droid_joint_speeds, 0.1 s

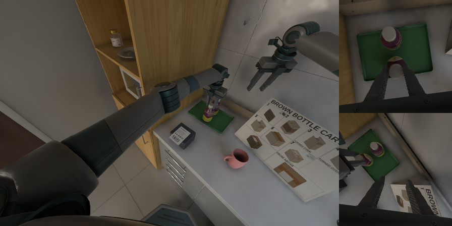R joints 93 41 -79 77 84 -92 26, 755 -320 323, 19 4 -98, 17 -98 0, 56. L joints 79 -14 -74 31 67 -79 11, 782 -135 141, 16 -10 -98, -55 -84 0, 38. Torso joints 769. Base. Head 12 46. Camera 137 14 695, 68 14 -72, 21 -98 0

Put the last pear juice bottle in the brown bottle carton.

[0.00, 0.00, 0.00, -0.01, 0.00, 0.00, 0.00, 0.56, -0.01, 0.00, -0.01, 0.03, -0.03, 0.00, 0.10, 1.00, 0.000, 0.000, 0.000, 0.00, 0.00, 0.00]
